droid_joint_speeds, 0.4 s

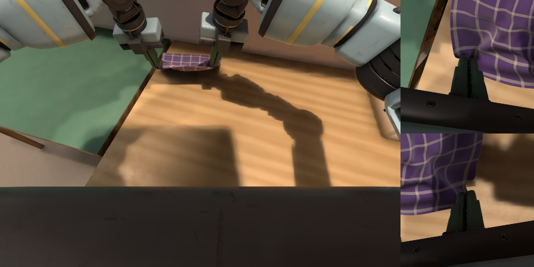R joints 120 17 -80 78 81 -87 62, 617 -43 916, 20 13 -97, -2 -99 -13, 2. L joints 123 31 -87 84 85 -82 50, 628 144 904, 21 -12 -97, -7 -99 11, 2. Torso joints 342. Base. Head 0 62. Camera 200 0 1223, 47 0 -88, 0 -100 0

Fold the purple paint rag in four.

[0.09, 0.07, 0.23, -0.01, 0.40, -0.32, -0.03, 1.00, 0.13, -0.03, 0.19, -0.07, 0.42, -0.40, 0.04, 1.00, 0.000, 0.000, 0.000, 0.000, 0.00, 0.00]
